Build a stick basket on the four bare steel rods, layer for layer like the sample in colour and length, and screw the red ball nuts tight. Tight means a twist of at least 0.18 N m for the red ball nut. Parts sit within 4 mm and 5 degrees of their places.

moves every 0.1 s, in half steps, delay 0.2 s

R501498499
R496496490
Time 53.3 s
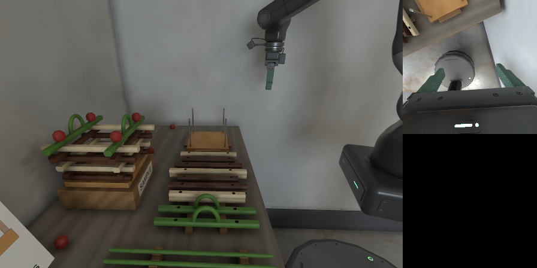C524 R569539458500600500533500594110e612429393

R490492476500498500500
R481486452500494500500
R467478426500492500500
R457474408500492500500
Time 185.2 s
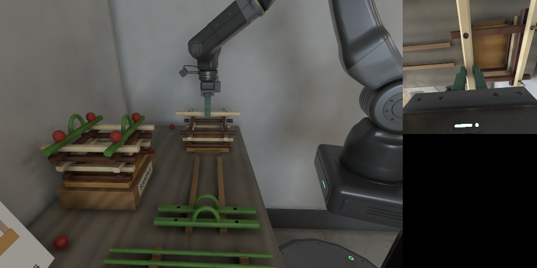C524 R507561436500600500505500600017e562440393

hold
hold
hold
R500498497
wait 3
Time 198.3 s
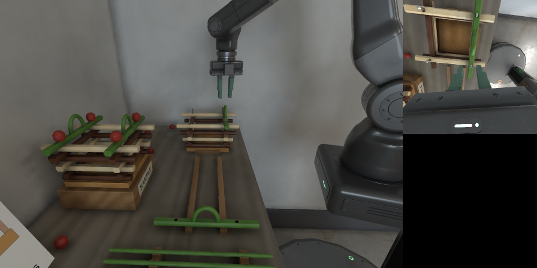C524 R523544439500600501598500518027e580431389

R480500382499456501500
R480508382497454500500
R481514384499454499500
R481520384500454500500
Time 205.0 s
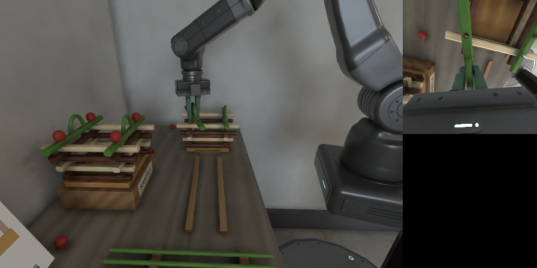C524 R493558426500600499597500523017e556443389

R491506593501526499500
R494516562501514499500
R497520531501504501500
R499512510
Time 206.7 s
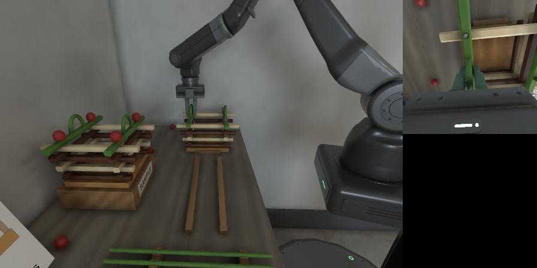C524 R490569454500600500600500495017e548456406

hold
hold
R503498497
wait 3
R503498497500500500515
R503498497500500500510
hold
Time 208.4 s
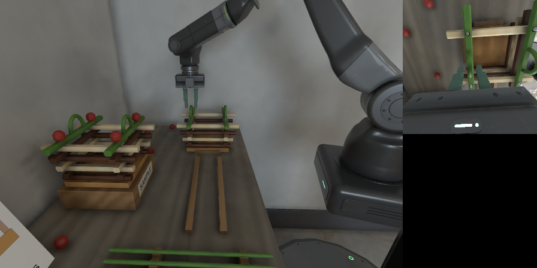C524 R490555454500600500600500500027e552451403

R420502450500450500500
R410534443500442500500
R410554443500438500500
R416568446500436500500
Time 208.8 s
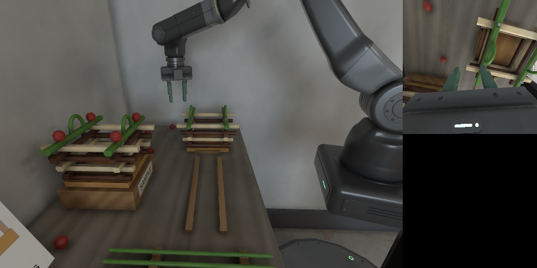C524 R475551445500600500595500532042e548453399

R423578450500438500500
R432584457501444501500
R445588464500452503500
R465578476499468501500
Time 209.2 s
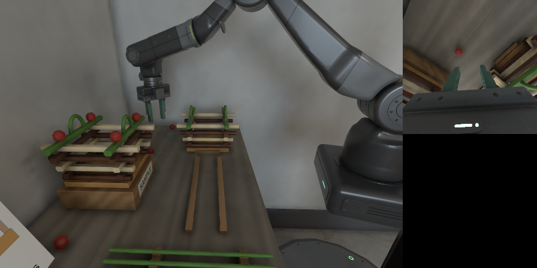C524 R457567434501600500569499572042e533467395

R486558491
R499532499500498503500
hold
R503500500
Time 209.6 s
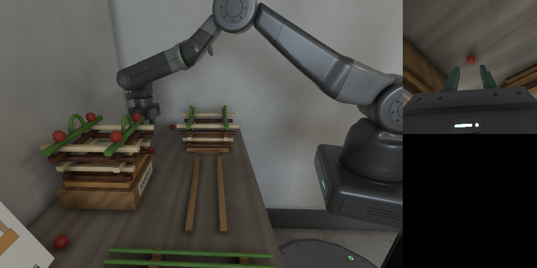C524 R450583430501600500554500584042e524480394

hold
hold
hold
R501512501
R500530503
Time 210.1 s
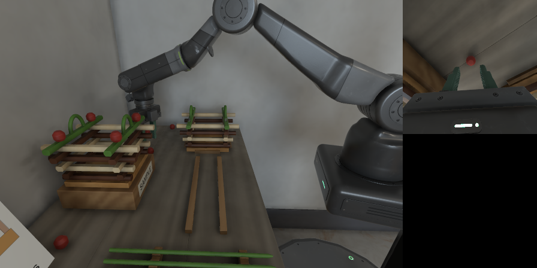C524 R450583430500600500554500584042e524480394

R500548503
R501554501
R501544501
R503528500
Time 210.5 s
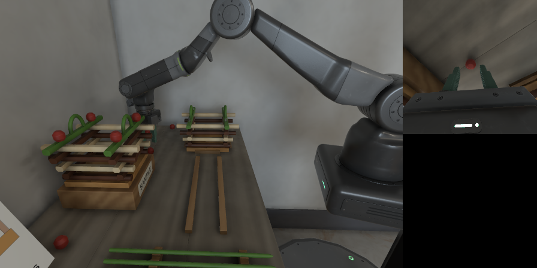C524 R450590430500600500554500584042e522484394

R503512500
hold
hold
R501498499500500500472
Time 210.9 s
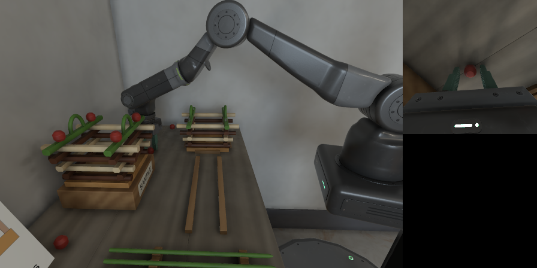C524 R450597430500600500554500584042e520488395

hold
hold
hold
hold
hold
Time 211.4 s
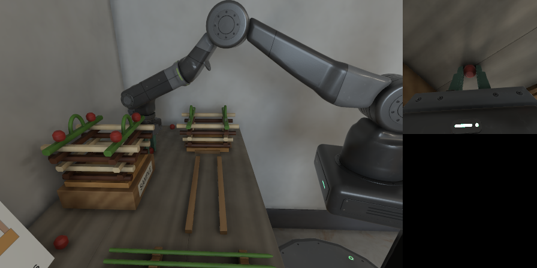C524 R450597430500600500554500584025e520488395

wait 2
R501482501
R504462501500496500500
R514432500500474500500
R528410500500448500500
R551404503500426500500
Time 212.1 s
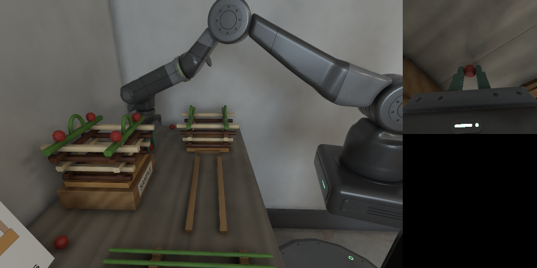C524 R450592430500600500550500586025e521486395

R571414503501410499500
R582426503501402499500
R586436505501400499500
R588444503499402499500
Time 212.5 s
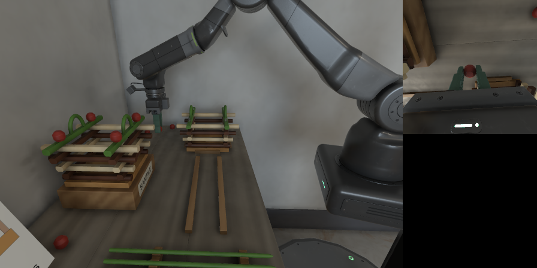C524 R462572431499600500492500600025e532468394

R589450505499402499500
R589456505501400499500
R592460505501400499500
R596462504500400500500
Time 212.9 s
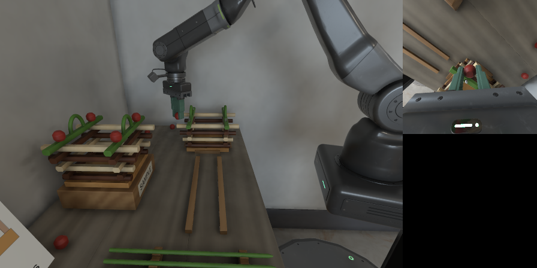C524 R482560432500600500425500567025e547452393

R600466505500400500500
R606472505501402499500
R609478505501406499500
R603494505499420499500
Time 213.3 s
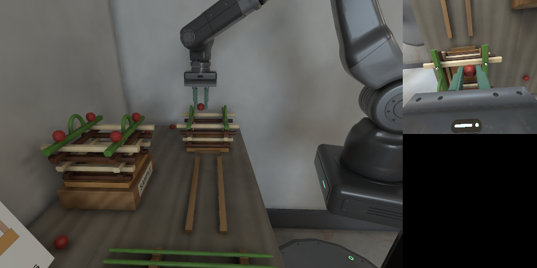C524 R503552433499600500400499496025e563439391

R588510503499440499500
R552522502501468499500
R520526500
R504518499
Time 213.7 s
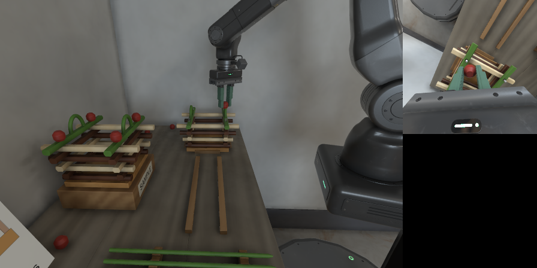C524 R524552434500600500416499445025e576432389

R501504499500500500500
hold
hold
R499512501
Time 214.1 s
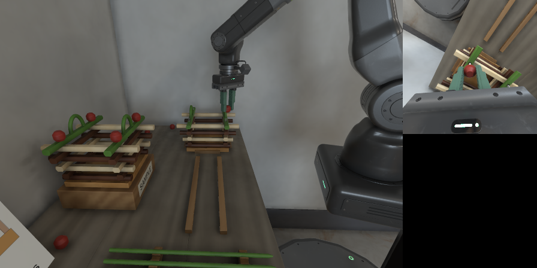C524 R525555434500600500417500444025e576433390

R499524504
R499528504
R500526503
R500522500
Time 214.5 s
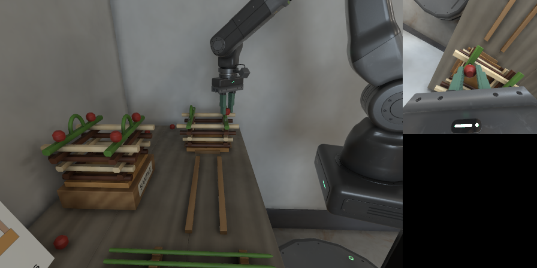C524 R525559435500600500417500444025e574434391

R501514499
R501510499
R501508499
R501504499
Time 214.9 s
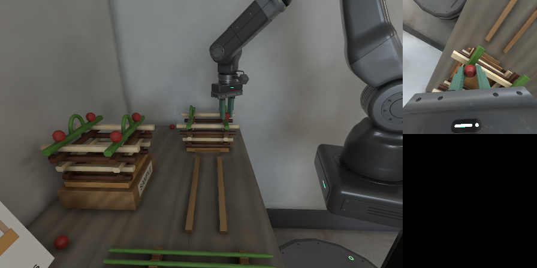C524 R524563435500600500417500444025e570436393

hold
hold
R501502499500540500500
R501502499500582500500
R501502499499602501500
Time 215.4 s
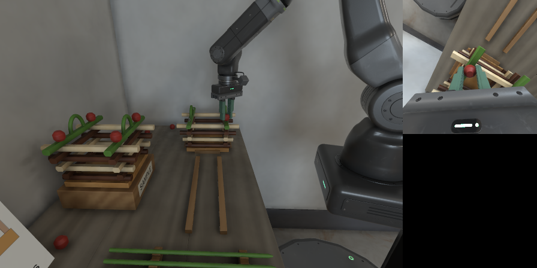C524 R524564435500600500415500448025e570436393

R503502497499612501500
R503502497500616500500
R503502497500616500500
R503502497500616500500
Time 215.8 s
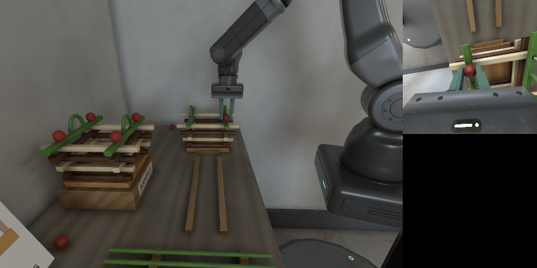C524 R524564435500600500403500524025e570436393

R503502497499616499500
R503502497497616500500
R503500497500616500500
R503500497500616500500
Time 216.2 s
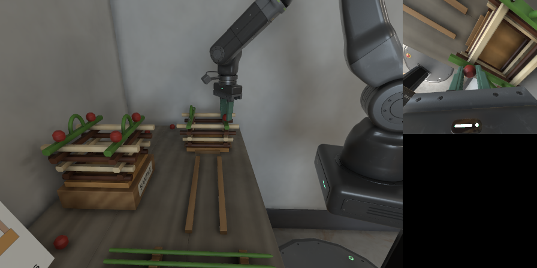C524 R524564435500600500457500590025e570436393

R503500497500616500500
R503500497500616500500
R503500497499616501500
R503500497499616501500
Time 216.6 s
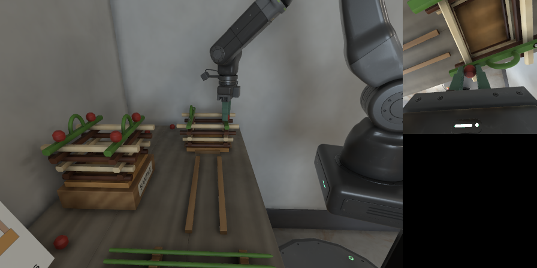C524 R524564435500600501543499590025e570436393

R503500497499616499500
R503500497499616499500
R503500497500614500500
R503500497500614500500
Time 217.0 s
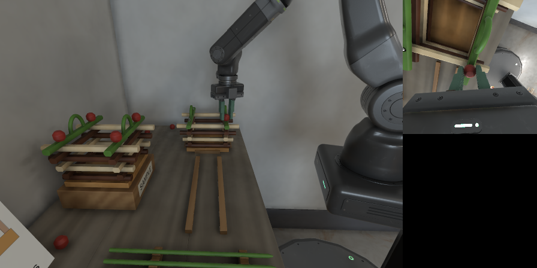C524 R524564435500600500597500524025e570436393

R503500497500616500500
R503500497500616500500
R503500497500614500500
R503500497500614500500
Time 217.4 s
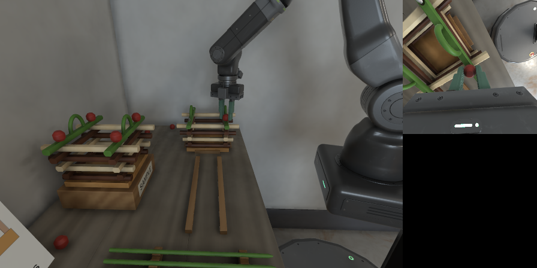C524 R524564435500600500580500440025e570436393

R503500497500612500500
R503500497500600500500
R503500497500582500500
R503500497500548500500
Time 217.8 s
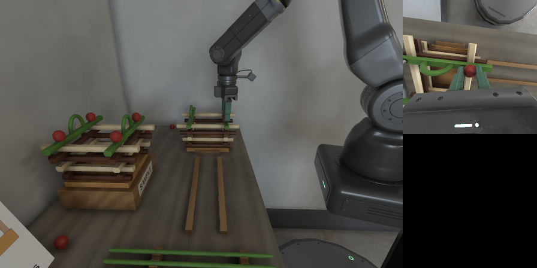C524 R524564435500600500507500400025e570436393

hold
R503500497500502500500
hold
R503500497500500500515
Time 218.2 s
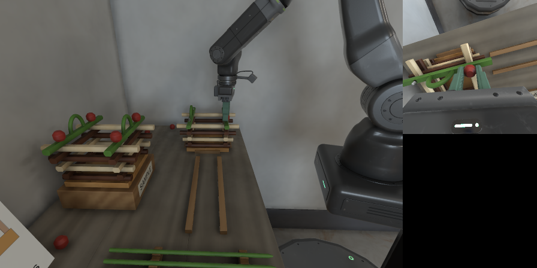C524 R524564435500600500477500403024e570436393

R503500497500498500508
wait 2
R501498499500494500500
R501498499500460500500
R501496499501422501500
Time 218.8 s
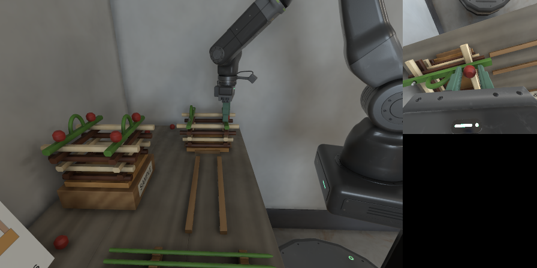C524 R524565435500600500477500403032e569437393

R501496499501398501500
R501498499500388500500
R501500499500386500500
R503500500500384500500
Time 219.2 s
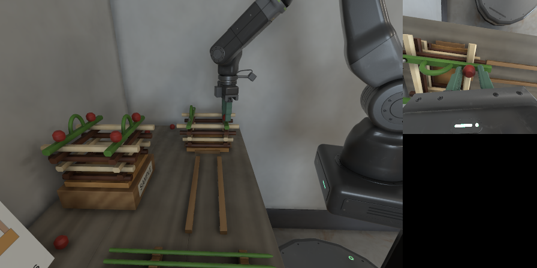C524 R524564435500600500528500404032e570436393

R503498500500384500500
R500498500500384500500
R501498499500384500500
R501500499500386500500
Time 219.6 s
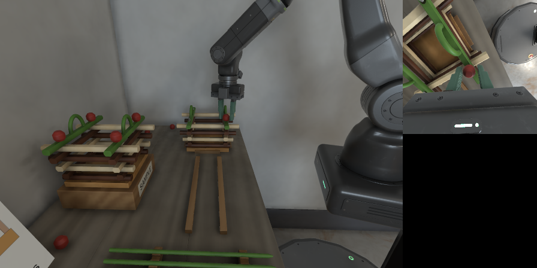C524 R525564435500600500592500461032e570436393

R501498499500386500500
R501498499500384500500
R501498499500384500500
R501500499500384500500
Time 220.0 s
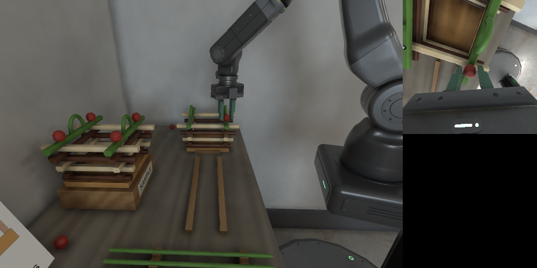C524 R524564435500600500588500547032e570436393

R503500500500384500500
R503498500501384501500
R501498499501384501500
R501498499501386499500
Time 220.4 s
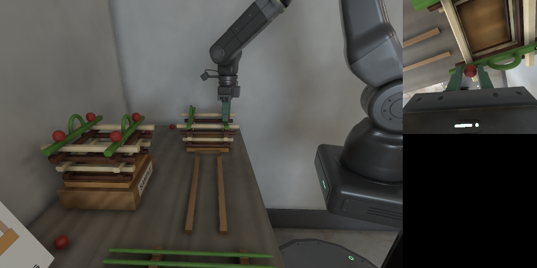C524 R524564435500600499518501598032e570436393

R501500499501386499500
R501500499500384500500
R501498499500384500500
R501498499500384500500
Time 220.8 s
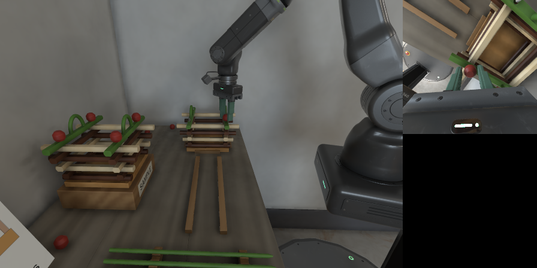C524 R524564435500600500435500576032e570436393

R501498499500384500500
R501498499500388500500
R501498499500400500500
R501500499499418501481
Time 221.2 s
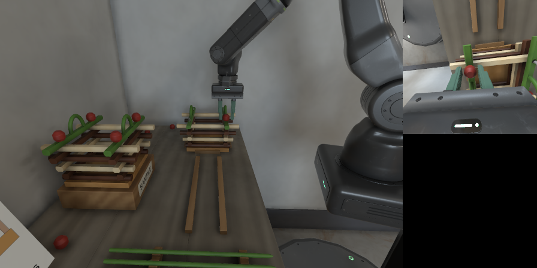C524 R524564435500600500400500497032e570436393

R501500499499452501500
hold
hold
R501498499
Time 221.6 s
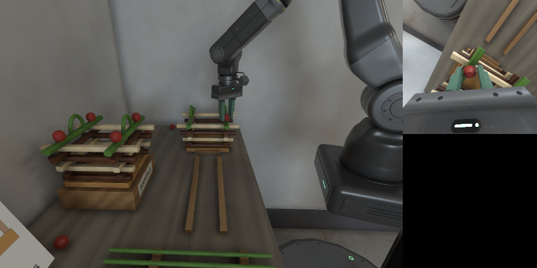C524 R524564435500600499419500441032e570436393

hold
R501498499501506501500
R501498499501540501500
R501498499500578500500
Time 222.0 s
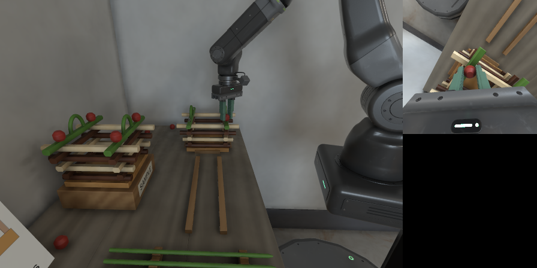C524 R524564435500600500419500441025e570436393

R501498499500600500500
R501498499500612500500
R503498500500616500500
R503498500500616500500
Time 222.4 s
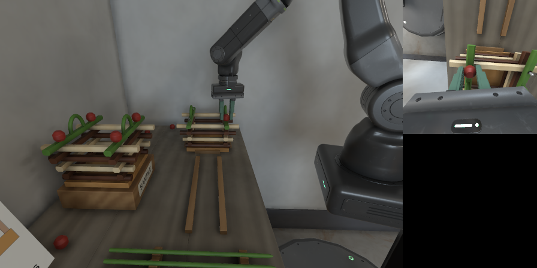C524 R524564435500600500400500499025e570436393

R503498500500616500500
R503498500500614500500
R504498499500614500500
R504498499500616500500
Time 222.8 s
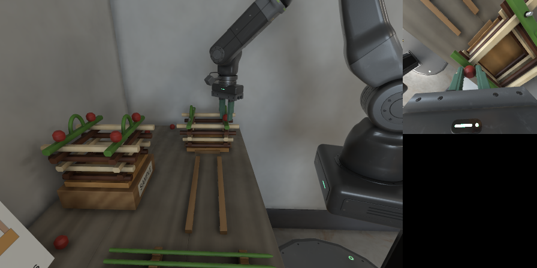C524 R524564435500600500437500577025e570436393

R503498497500616500500
R503498497500616500500
R504498496500616500500
R504498496500616500500
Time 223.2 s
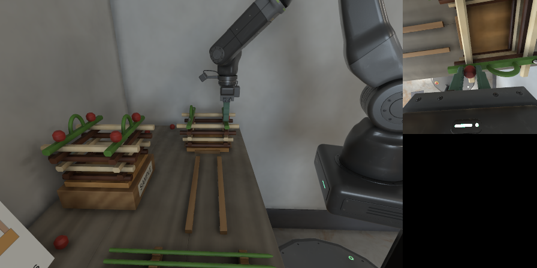C524 R524565435500600500520500598025e570436393

R504498496499616501500
R504498496499616501500
R504498496497616500500
R503498494497614500500
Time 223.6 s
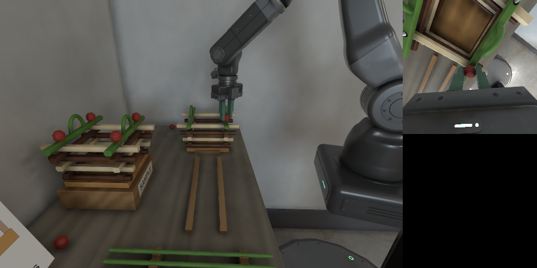C524 R524565435500600501589500546025e570436393

R503498494500614500500
R501498496500616500500
R501498496499616501500
R501498496499616501500
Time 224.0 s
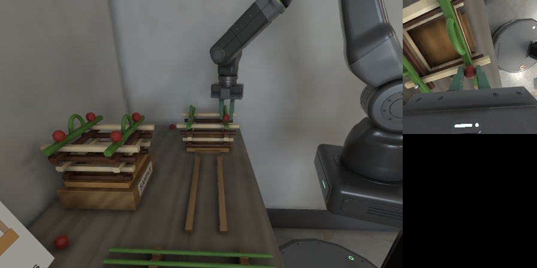C524 R524565435500600501592500460025e570436393

R501498496499616501500
R500498497500614500500
R500498497500600500500
R500498497500582500500
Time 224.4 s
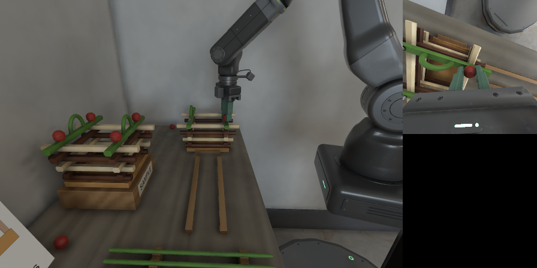C524 R525565435500600500526500404025e570436393

R500498497500548500500
hold
hold
hold
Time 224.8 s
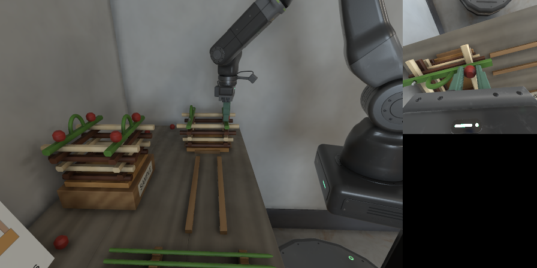C524 R525565435500600500477500403025e570436393

R500498497500500500515
R500498497500500500507
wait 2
R501498499501478501500
R501500499501438501500
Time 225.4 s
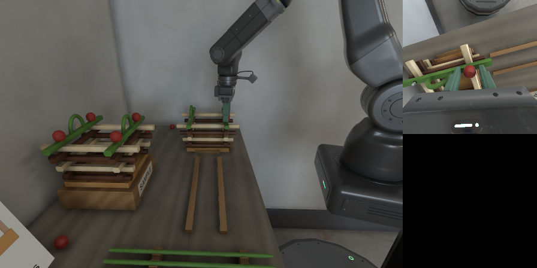C524 R524565435500600500477500403040e569436393

R501500499500408500500
R500498500500394500500
R501498501500386500500
R503498500500384500500
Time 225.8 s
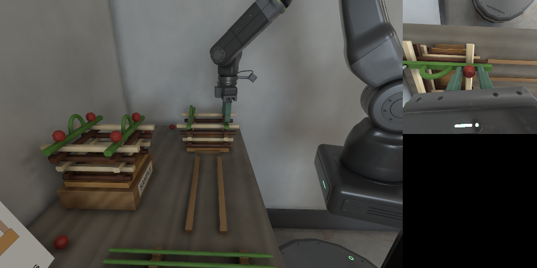C524 R524565435500600500518500402032e570436393

R501500499500384500500
R501498499500384500500
R501498499500386500500
R501498499500386500500
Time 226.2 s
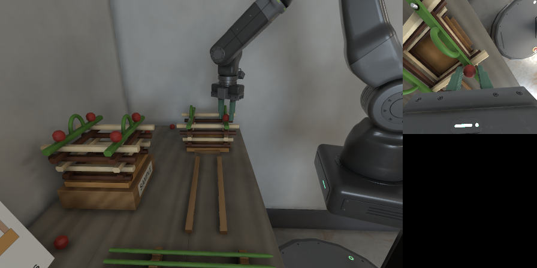C524 R524565435500600500588500452032e570436393

R501500499500384500500
R501500499500384500500
R501498499500384500500
R501498499501384499500
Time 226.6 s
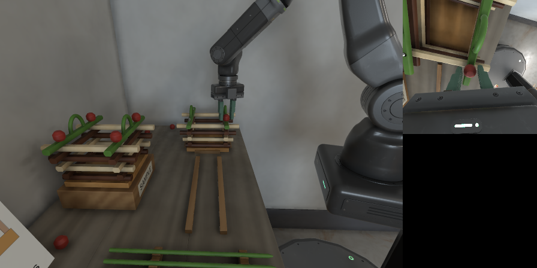C524 R524565435500600500593500537032e570436393

R503498500501386499500
R501500499500386500500
R501498499500384500500
R501498499500384500500
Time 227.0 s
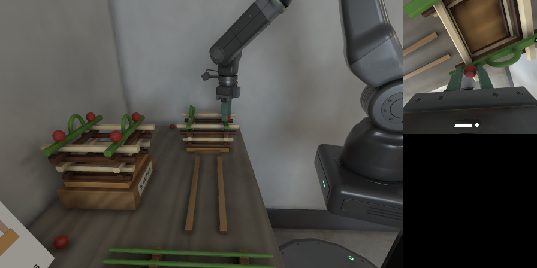C524 R524565435500600500529500596032e570436393

R501498499500384500500
R501500499500384500500
R501500499500384500500
R503498500500386500500
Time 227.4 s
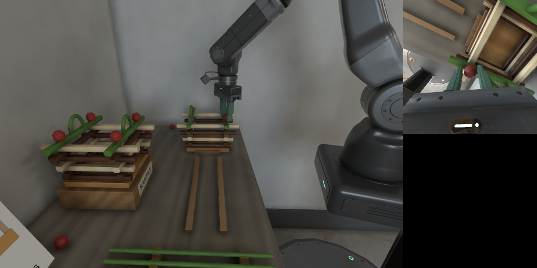C524 R524565435500600500444500583032e569436393

R503498500500386500500
R501498499501384501500
R501498499501392501500
R501498499500406500500
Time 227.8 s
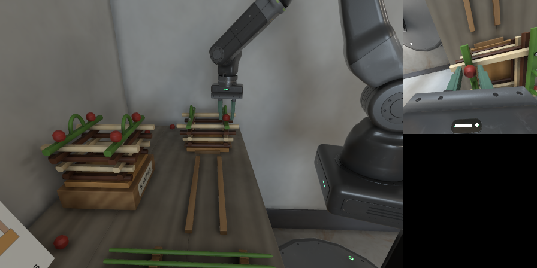C524 R524565435500600500400500509032e569437393

R501500499500434500482
R501500499500472500500
R501498499500494500500
hold
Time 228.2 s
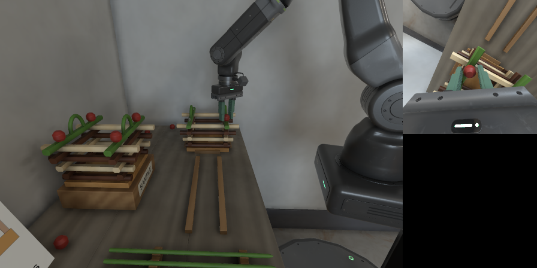C524 R524565435500600500418500443032e570436393

hold
hold
R501498499500522500500
R501498499500560500500
